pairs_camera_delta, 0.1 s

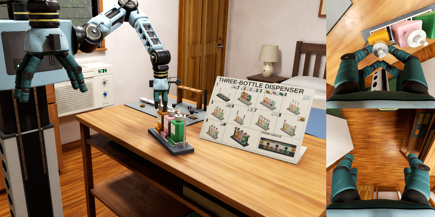R -246 -41 662, -1 95 31, 74 -20 64, 112, tips 19 -66 131, 19 66 131, -19 66 131, -19 -66 131. L -12 -8 1345, 0 95 31, 9 30 -95, 24, tips 19 19 130, 19 -20 131, -19 -5 125, -19 5 125. Base. Camera 548, 1 -95 -31

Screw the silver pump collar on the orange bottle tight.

R: position x=+0 y=+0 z=+0 | L: position x=-1 y=-1 z=+2 rotation rx=-0.2 ry=+6.4 rz=+1.9 grip=-15 thumb thumb_x=+0 thumb_y=-30 thumb_z=-16 index index_x=+0 index_y=+45 index_z=-30 middle middle_x=+0 middle_y=+24 middle_z=-19 ring ring_x=+0 ring_y=-25 ring_z=-18 | base forward=+0 left=+0 turn_left=+0.0
